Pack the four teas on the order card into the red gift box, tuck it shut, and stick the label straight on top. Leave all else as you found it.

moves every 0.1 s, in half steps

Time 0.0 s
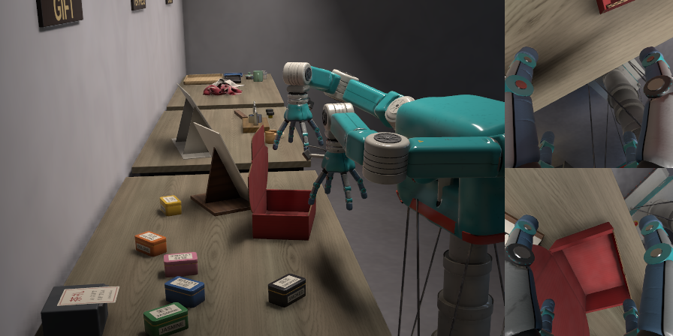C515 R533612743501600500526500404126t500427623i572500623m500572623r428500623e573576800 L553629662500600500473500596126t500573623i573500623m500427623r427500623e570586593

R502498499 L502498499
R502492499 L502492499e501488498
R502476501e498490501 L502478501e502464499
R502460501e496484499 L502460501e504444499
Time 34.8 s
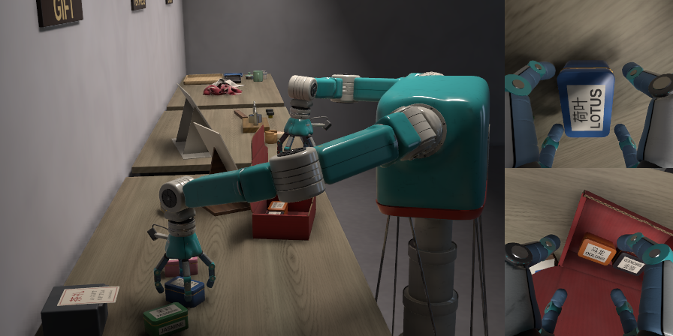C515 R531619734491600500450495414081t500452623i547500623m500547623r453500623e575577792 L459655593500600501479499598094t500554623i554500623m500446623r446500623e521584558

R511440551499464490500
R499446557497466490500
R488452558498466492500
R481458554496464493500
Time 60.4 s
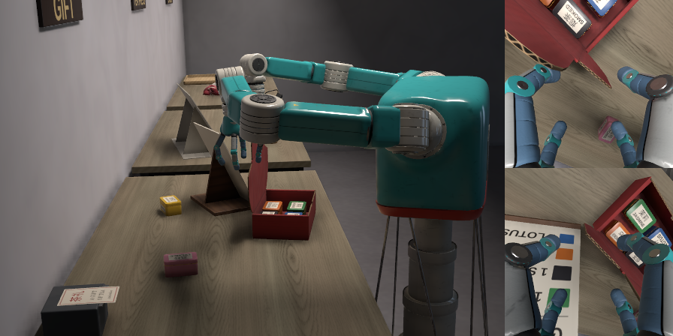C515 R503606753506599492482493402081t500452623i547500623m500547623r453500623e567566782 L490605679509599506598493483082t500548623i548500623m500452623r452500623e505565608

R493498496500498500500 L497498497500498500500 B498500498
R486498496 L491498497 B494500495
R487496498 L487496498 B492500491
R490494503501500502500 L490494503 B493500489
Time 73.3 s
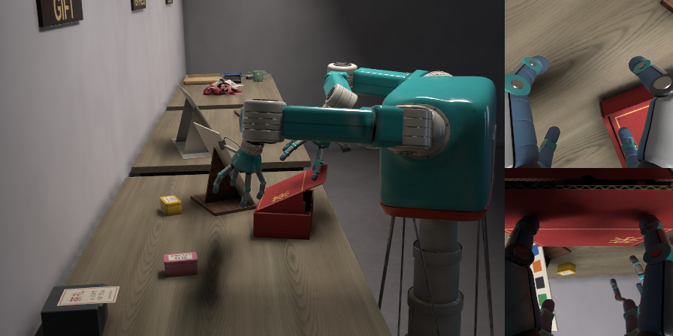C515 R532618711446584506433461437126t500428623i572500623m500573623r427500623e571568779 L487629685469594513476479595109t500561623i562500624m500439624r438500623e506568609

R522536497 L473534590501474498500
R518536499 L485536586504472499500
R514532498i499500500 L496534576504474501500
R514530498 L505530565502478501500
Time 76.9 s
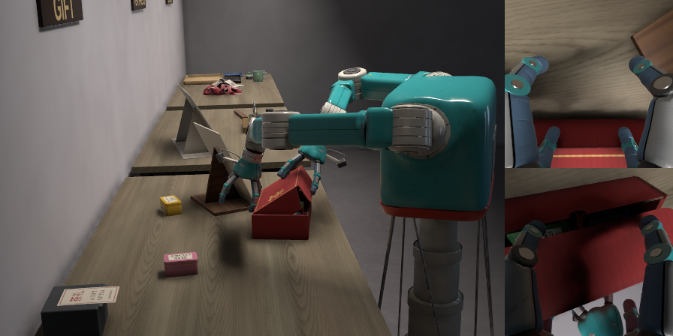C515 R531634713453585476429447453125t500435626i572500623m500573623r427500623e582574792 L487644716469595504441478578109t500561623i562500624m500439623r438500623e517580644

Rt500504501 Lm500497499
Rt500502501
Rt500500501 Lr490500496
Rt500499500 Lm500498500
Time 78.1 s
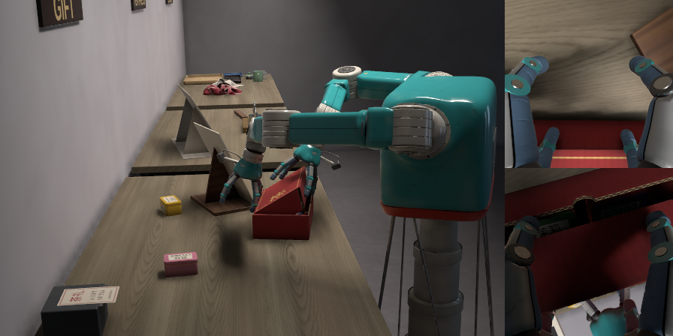C515 R528636715454589493420455460126t500428624i578500621m500573623r427500623e577572786 L487644716469595504441478578111t500562623i562500624m500437623r433500622e517579644

R516520499513518496500i492500503
R514518498505514488500i491500504 Lr501500500
R510516499500506485500i491500504 Lm500501500r502500500
R511516501499500484500 Lm500501500r502500500
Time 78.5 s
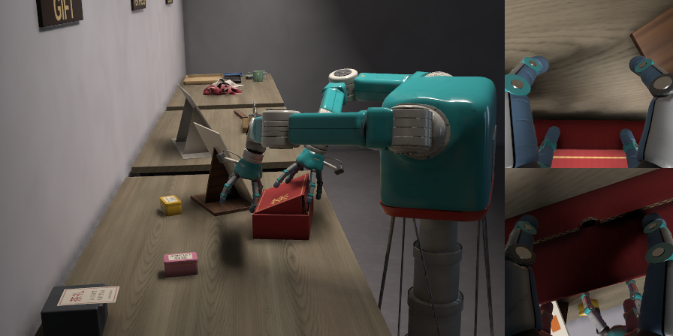C515 R531640715461592498414464463126t500427623i575500622m500573623r424500622e573574783 L487645716470595504441478578109t500562623i562500624m500439624r435500622e517579644

R514516506505490484500i492500503r503500501 Lr502500501
R516518510510482486500i492500503r505500502 Lr502500501
R513514509508486491500i497500501r505500502 Lr502500501
Ri503500499r505500502 Lr503500501
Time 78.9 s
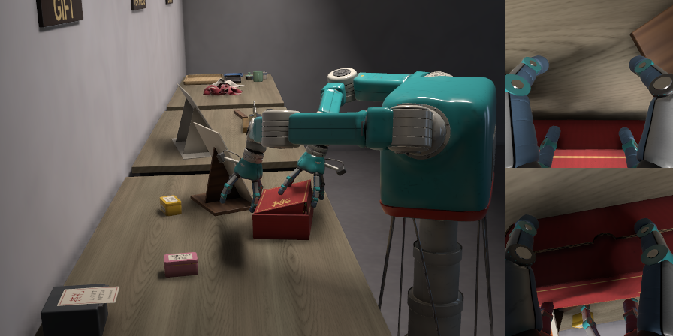C515 R533644716469595501416473452126t500427623i568500625m500573623r425500622e572573782 L487645716470595504441478578109t500562623i562500624m500439624r437500623e517579644

Ri504500498 Lm500499499
Rr505500502 Lr502500500
Ri502500499r505500503 Lm500498499r501500500
R504502501499500498500 Lt500497500i498500500m500502500r502500500
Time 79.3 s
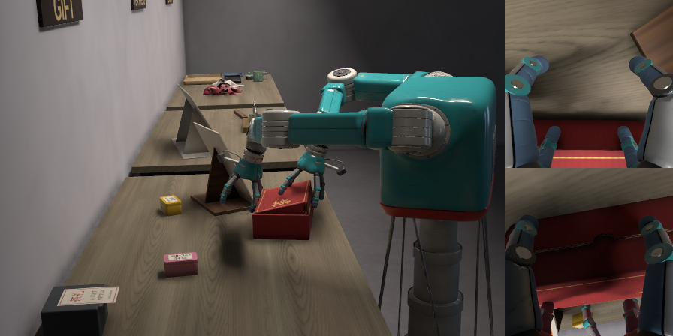C515 R534644716469595502416473452126t500428623i572500623m500573623r426500623e572573782 L487645716470595504441478578108t500561623i562500624m500440623r439500623e517579644

R516508504503492497500i501500500r506500503 Lt500489500i489500500m500511500r510500500
R527516506509482495500 L500496500t500489500m500512500r511500500
R528520510508480493500 L496496501500502500500t500491500i489500500m500512500r511500500
R519520509506480494500 L489492504t500495500i489500500m500512500r511500500
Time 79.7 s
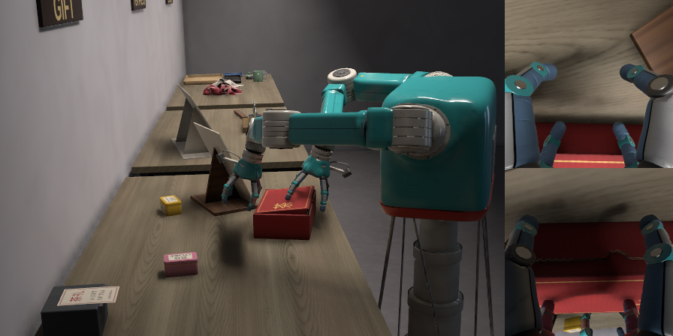C515 R538647717471596504422479441126t500428623i573500623m500573623r427500623e572573782 L487645716470595504442478579085t500550623i550500624m500452623r450500623e517579644

R512520507503486495500 L480478504500502500500t500496500i489500500m500512500r512500500
R507516502 L475464501501502502500t500496500i489500500m500512500r512500500
R504510501m500498501 L474462468499500504500t500493500i488500500m500512500r512500500
R504504499 L475468430499496509500t500492500i488500500m500512500r512500500
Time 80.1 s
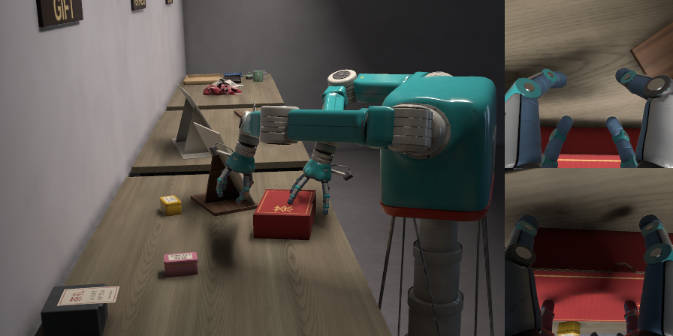C515 R539649718471596504425480437126t500428623i573500623m500575622r427500623e573575782 L481638712467594504443477579066t500544624i538500624m500465623r463500623e516576642

R502490499m500497501r506500502 L473480406499496511500t500489500i488500500m500512500r512500500
R502474501 L477492396501496510500t500488500i488500500m500505500r512500500
R502448499r505500501e503460503 L480500393501496510500t500488500i494500500m500505500r506500500
R502430499500498500500m500501500r498500499 L480502393499496511500t500490500m500502500
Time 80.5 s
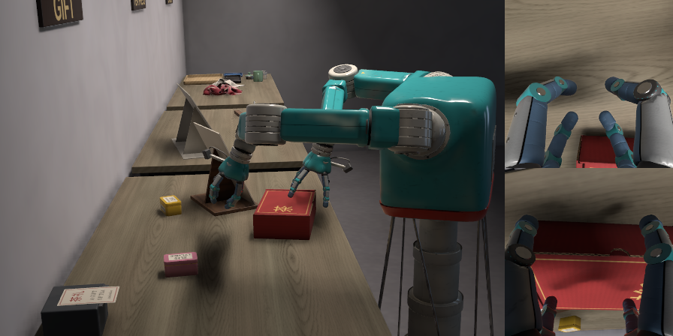C515 R539644718473596503424481437126t500427623i573500623m500572623r432500625e573570782 L476637692460592503443472577046t500532624i527500624m500473623r474500624e507571620

R502440506503488497500m500501500r496500498 L478502394499496511500t500494498i489500497m500512497r510500497
R498460515507474496500 L476504394499496511500t500497500i497500500m500502500r502500500
R494476523506466494500r497500499 L474504395499496511500t500495499i493500498m500506498r507500498
R490484528508466493500 L472504396499496511500t500488496i487500494m500512494r513500494
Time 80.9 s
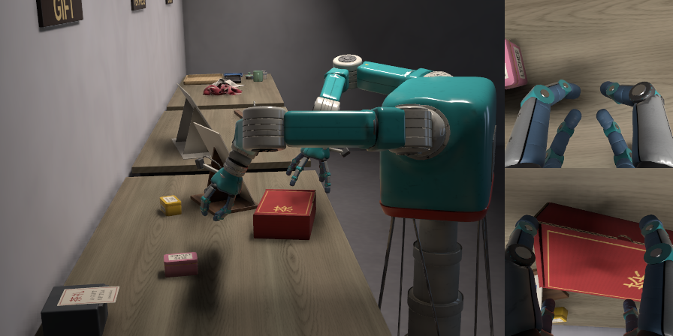C515 R538634722476597502438486423126t500428623i573500623m500573623r428500623e576563785 L469638666451587501443467575032t500524623i521500622m500479622r480500622e506570599

R489488533508464493500 L472504396499496511500t500499500i501500500m500499500r499500500
R487490533508464493500 L473502397502496512500t500502501i505500502m500495502r494500502e518492415
R485492534506464494500 L472502396502496512500
R487494531506464494500 L472502396499496511500t500502501
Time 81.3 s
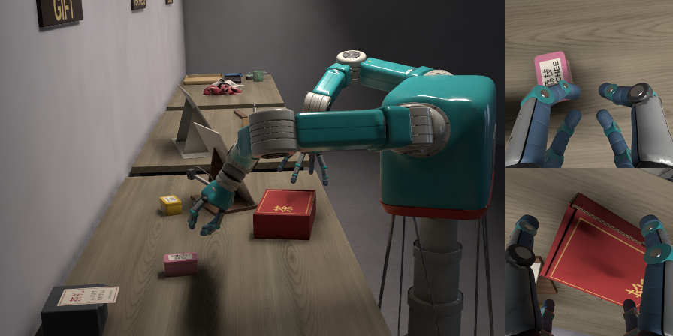C515 R535633729480598502461494408126t500427623i573500623m500573623r427500623e580560788 L462639642443582500444462573033t500524623i522500623m500478623r477500623e510568580

R487494531506464494500 L472502396499496511500
R483492532507464496500 L471498398500496513500e535492429
R482492531507464496500 L473496397502496512500i501500500e537486436
R484492530506462494500 L473496397502496512500
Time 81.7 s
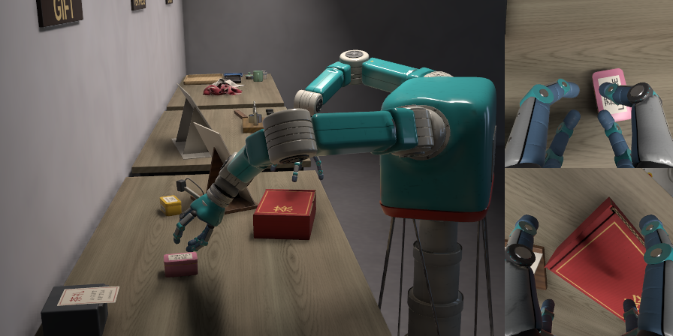C515 R531632736484599502487500401126t500427623i573500623m500573623r427500623e582560791 L455639619436577498445456571034t500524623i523500623m500477623r476500623e518566564

R482490531505462494500 L472494396500496513500
R480492531505464494500e506492505 L472496396500496513500
R482494531505464494500 L473496397502496512500
R482492531505462494500 L474494395502496512500
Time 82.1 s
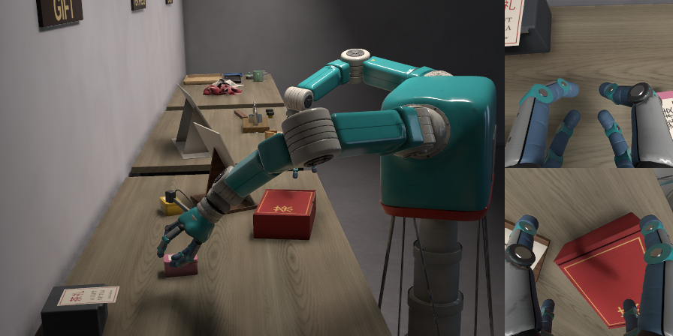C515 R527631743489599501516503401126t500427623i573500623m500573623r427500623e583559791 L448639596429571496448451570034t500524623i524500623m500477623r476500623e527565552

R482494531504462493500 L476494394502496514500
R482494531503464495500 L477494396502496514500
R482494531503464495500 L479498404500496513500
R483494532503464495500 L479500417501496510500
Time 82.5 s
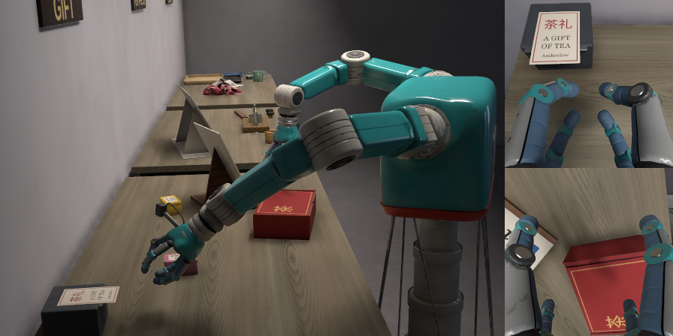C515 R523630750493600501540503408126t500427623i573500623m500573623r427500623e583560792 L443638576423564495450446568034t500524623i524500623m500477623r476500623e535564544

R485496527503466495500 L479506437500498508500e508502493
R489498524501470496500 L481510458500498506500
R491498519501476496500 L490506480
R496498514501482498500
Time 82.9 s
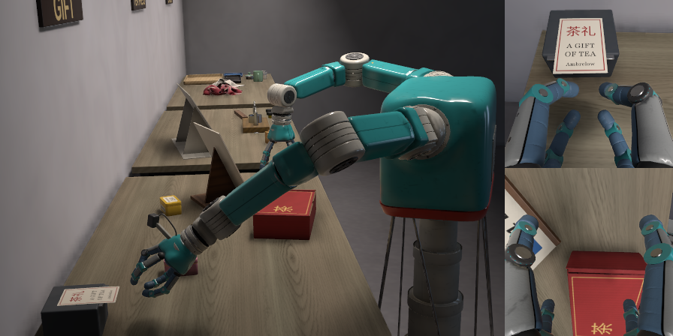C515 R520630756497600500561502421126t500427623i573500623m500573623r427500623e583562792 L439640566421560494452444567034t500524623i524500623m500477623r476500623e536566543

R500498508
R501498504500498500500 L502498499
hold
hold
hold
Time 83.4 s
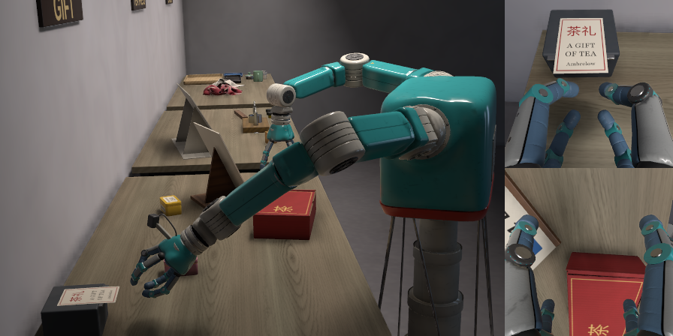C515 R520630756498600500563501422126t500427623i573500623m500573623r427500623e583562792 L439640566421560494452444567034t500524623i524500623m500477623r476500623e536566543

hold
Rt500507500i492500500m500492500r508500500 L491502492500500494500t500498499i496500499m500503499r503500499
Rt500512500i488500500m500488500r512500500 L479508486500498487500t500494498i491500497m500508497r509500497
Ri489500500m500489500r511500500 L467508487502498485500t500498499i497500499m500503499r503500499
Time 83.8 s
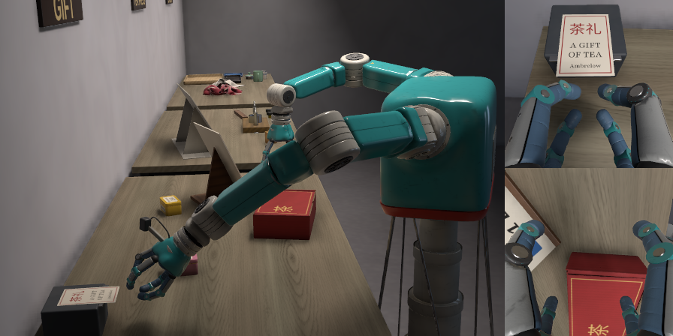C515 R520630756498600500563502422119t500434624i566500624m500566624r434500624e583562792 L437641564424564493449446567030t500522622i521500623m500479622r479500622e534566545

Rt500509499i490500499m500490499r511500499 L461506489502498487500t500501501i502500501m500498501r499500501
Rt500506500i489500500m500490500r511500500 L462500493500498492500m500496502
Rt500506500i489500500m500489500r511500500 L465500494
Rt500505500i488500500m500489500r512500500 L467500495500500500500
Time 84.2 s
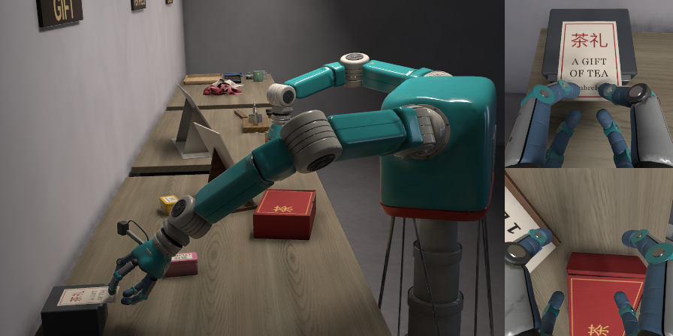C515 R520630756498600500563502422094t500444624i552500623m500552623r449500623e583562792 L428643562428570493444449566032t500523623i522500623m500478623r478500623e527567552

Rt500506500i489500500m500489500r512500500 L472500496r499500500
Rt500507500i489500500m500489500r512500500 L484498496
Rt500508500i488500500m500488500r512500500 L496496499
Rt500509500i488500500m500488500r511500500
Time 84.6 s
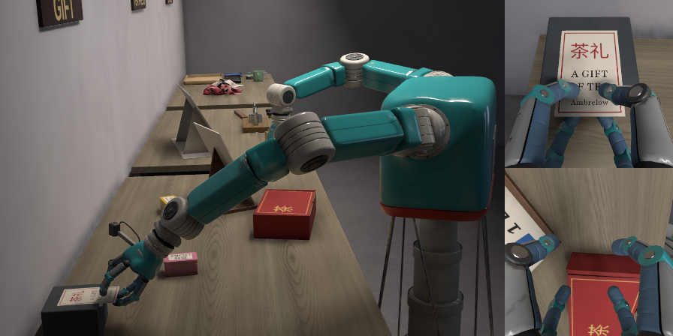C515 R520630756498600500563502422073t500453623i539500623m500540624r462500623e583562792 L425643562428569493445449566032t500523623i523500623m500478623r477500623e524568555

Rt500509500i495500500m500495500r505500500
Rt500510500i495500500m500494500r505500500
Rt500512500
Rt500505499i489500498m500489498r510500498
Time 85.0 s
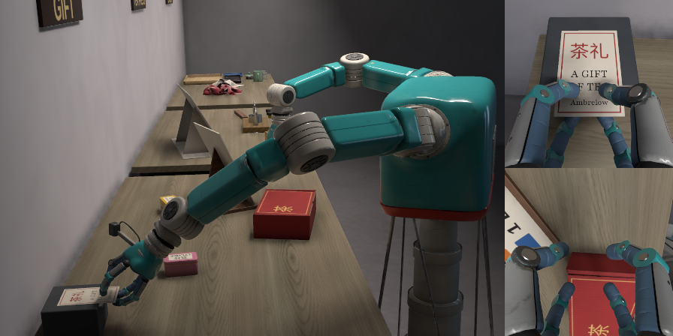C515 R520630756498600500563502422057t500463624i533500623m500534624r467500623e583562792 L424643562428569493445449566032t500523623i523500623m500478623r477500623e524568555

Rt500501500i498500500m500498500r501500500 Lt500499500i498500500m500501500r501500500
Rt500505499i495500499m500495499r505500499 Lt500495500i494500500m500505500r505500500
Rt500503500i503500500m500503500r497500500
Ri503500500r497500500 Lt500495500i494500500m500505500r505500500
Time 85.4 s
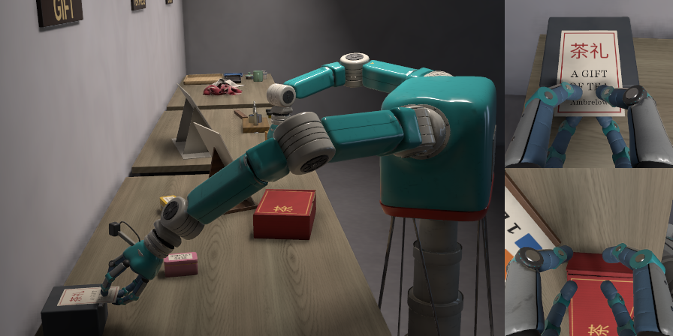C515 R520630756498600500563502422047t500469623i529500623m500529623r471500623e583562792 L425643562428569493445449566024t500519623i518500624m500481623r481500623e524568555

Lt500495500i494500500m500505500r506500500
Lt500495500i494500500m500505500r505500500
Lt500495500i494500500m500505500r506500500
Lt500495500m500506500r506500500
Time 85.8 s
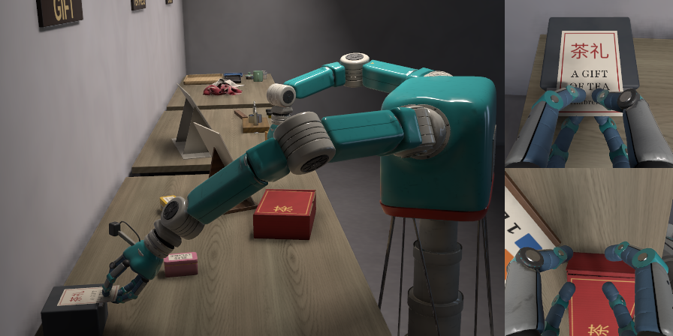C515 R520630756498600500563502422050t500468623i532500623m500531623r468500623e583562792 L425643562428569493445449566015t500514623i514500624m500485624r485500624e524568555

L502498499t500495500i499500499m500501500r501500500
Lt500495500m500500499r500500499
Lt500495500
Lt500497498i493500497m500507497r507500497
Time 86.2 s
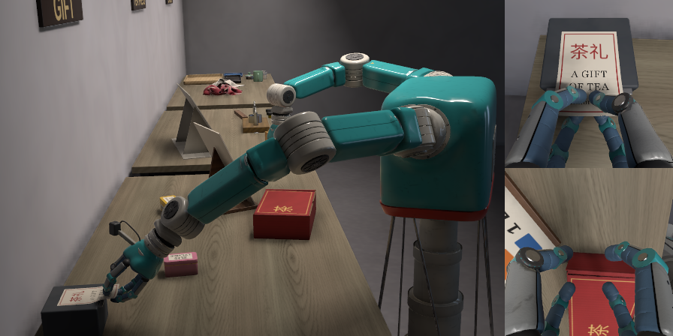C515 R520630756498600500563502422050t500468623i532500623m500532623r468500623e583562792 L425643562428569494445449566010t500509624i513500623m500486624r486500624e524568555

Lt500493495i487500494m500514494r514500494
Lt500490493i482500491m500520490r519500490
Lt500489493i483500490r519500490
L504500499
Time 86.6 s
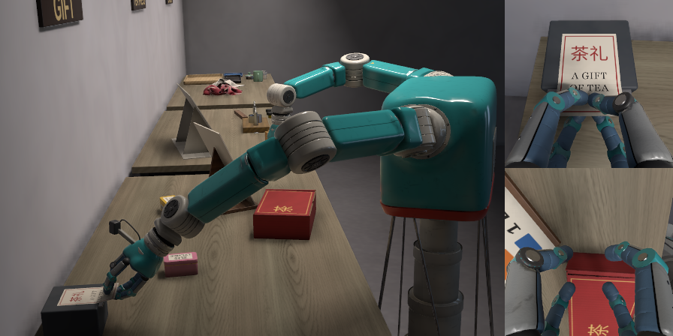C515 R520630756497600500563502422050t500468623i532500623m500532623r468500623e583562792 L424642562428569493445449566004t500507622i510500623m500490622r491500622e524568555

L506494498t500491495r516500491
L510482499
L516468499i485500491
L525450501e522464483
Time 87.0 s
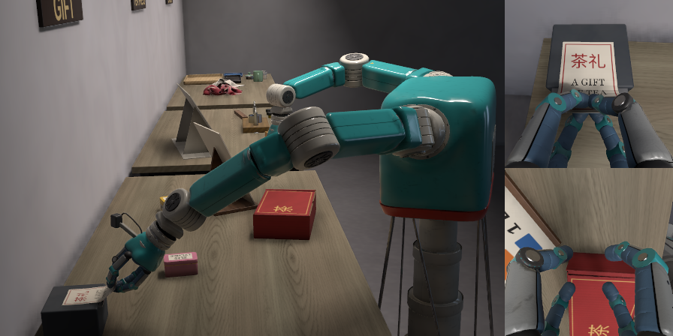C515 R520630756498600500563502422050t500468623i532500623m500532623r468500623e583562792 L426637562428569493445449566000t500506621i507500621m500493621r493500621e526565553

L528436504t500496498i492500496m500508496r508500496
L535436519
L544442541500502500500
L550454566500504500500t500495497m500508495
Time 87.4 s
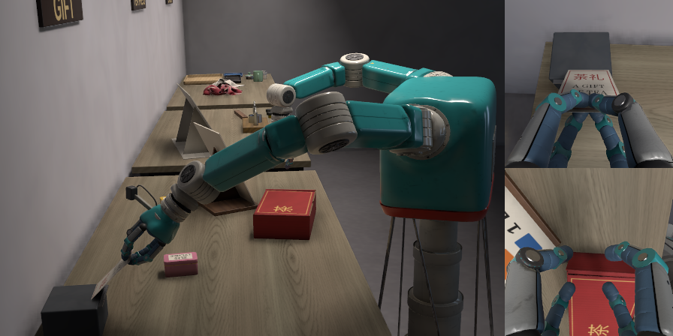C515 R520630756498600500563502422050t500468623i532500623m500532623r468500623e583562792 L435625569428569494445449567001t500507622i507500622m500492622r492500622e533557547

L555470584500506500500
L555482590
L555486590502504501500e497490505
L555486592502506501500
